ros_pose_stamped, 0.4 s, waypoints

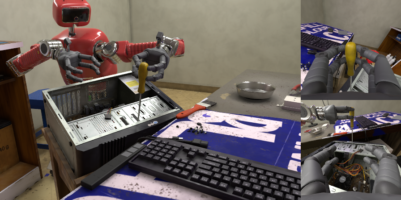R 584 411 867, 22 93 -31, 96 -27 -13, 70, tips 18 -43 146, 18 43 147, -18 43 147, -18 -43 147. L 672 686 909, 98 4 -19, 8 -98 18, 20, tips 19 17 145, 18 -18 145, -18 -16 146, -18 17 145. Camera 1417 1043 1104, -86 -39 -33, -41 91 -2
right_pose: {position: {x: 0.5840, y: 0.4106, z: 0.8670}, orientation: {x: -0.667, y: -0.459, z: -0.434, w: 0.395}}
right_gripper: {position: 0.0701}
right_thumb: {thumb_x: 0.0184, thumb_y: -0.0434, thumb_z: 0.1464}
right_index: {index_x: 0.0184, index_y: 0.0428, index_z: 0.1467}
right_middle: {middle_x: -0.0184, middle_y: 0.0428, middle_z: 0.1467}
right_ring: {ring_x: -0.0184, ring_y: -0.0428, ring_z: 0.1467}
left_pose: {position: {x: 0.6720, y: 0.6859, z: 0.9086}, orientation: {x: 0.767, y: 0.089, z: 0.634, w: 0.047}}
left_gripper: {position: 0.0195}
left_thumb: {thumb_x: 0.0188, thumb_y: 0.0172, thumb_z: 0.1454}
left_index: {index_x: 0.0184, index_y: -0.0183, index_z: 0.1453}
left_middle: {middle_x: -0.0184, middle_y: -0.0165, middle_z: 0.1456}
left_ring: {ring_x: -0.0184, ring_y: 0.0170, ring_z: 0.1454}

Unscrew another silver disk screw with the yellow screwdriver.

right_pose: {position: {x: 0.5842, y: 0.4111, z: 0.8665}, orientation: {x: -0.667, y: -0.459, z: -0.434, w: 0.395}}
right_gripper: {position: 0.0706}
right_thumb: {thumb_x: 0.0184, thumb_y: -0.0440, thumb_z: 0.1469}
right_index: {index_x: 0.0184, index_y: 0.0429, index_z: 0.1470}
right_middle: {middle_x: -0.0184, middle_y: 0.0429, middle_z: 0.1470}
right_ring: {ring_x: -0.0184, ring_y: -0.0429, ring_z: 0.1470}
left_pose: {position: {x: 0.6729, y: 0.6826, z: 0.9037}, orientation: {x: 0.772, y: 0.142, z: 0.619, w: -0.020}}
left_gripper: {position: 0.0046}
left_thumb: {thumb_x: 0.0184, thumb_y: -0.0090, thumb_z: 0.1321}
left_index: {index_x: 0.0194, index_y: 0.0188, index_z: 0.1243}
left_middle: {middle_x: -0.0184, middle_y: 0.0204, middle_z: 0.1236}
left_ring: {ring_x: -0.0184, ring_y: -0.0206, ring_z: 0.1227}
